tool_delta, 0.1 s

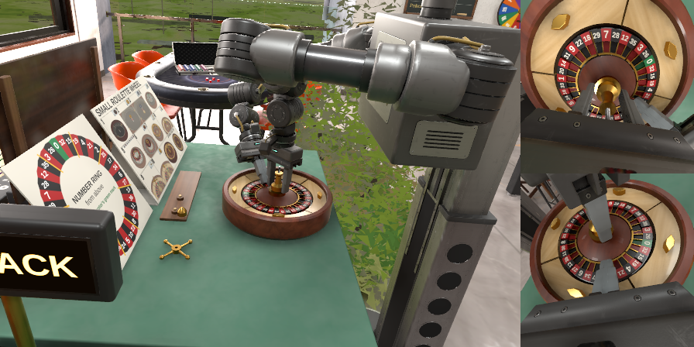R 45 498 955, 34 67 -66, -89 0 -46, 0. L 79 475 888, 0 100 0, -69 0 73, 45. Base. Camera 557, 3 45 89, 100 -6 0

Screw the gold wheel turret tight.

R499500500500500500500 L500500500500500439500 B500500500
